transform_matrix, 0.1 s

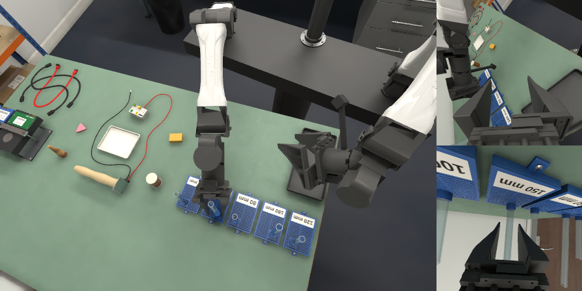R 652 13 57, 76 40 -52, -47 89 1, 38. L 417 105 160, 7 -80 -60, -82 30 -49, 75. Camera 711 137 731, -31 -30 -90, -51 85 -10
right matrix: -0.459 -0.465 0.757 0.652 -0.234 0.885 0.402 0.013 -0.857 0.007 -0.515 0.057; gripper: 0.038
left matrix: -0.571 -0.818 0.066 0.417 -0.524 0.302 -0.797 0.105 0.632 -0.489 -0.601 0.160; gripper: 0.075

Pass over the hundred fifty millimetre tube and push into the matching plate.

right matrix: -0.458 -0.465 0.757 0.651 -0.234 0.885 0.403 0.012 -0.858 0.007 -0.514 0.056
left matrix: -0.570 -0.819 0.064 0.417 -0.524 0.302 -0.796 0.105 0.633 -0.488 -0.601 0.160
